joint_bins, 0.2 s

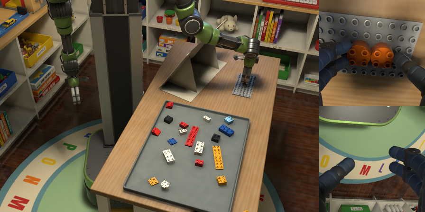R joints -11 -29 29 0 -18 0, -79 -252 627, 38 8 -92, 90 19 39, 45, tips 0 -32 145, 12 30 147, -12 30 147. L joints 94 12 57 -43 -58 -97, -16 671 812, 0 0 -100, -92 38 0, 54, tips 0 36 145, 12 -34 146, -12 -36 146. Torso joints 803. Base. Camera 1564 119 1989, -76 4 -65, 5 100 1

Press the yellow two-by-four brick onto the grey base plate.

128 128 128 128 128 128 92 128 128 128 128 128 128 128 128 128 128 128 128 128 128 128 122 128 138 129 128 120 129 128 119 129 128 128 128 128
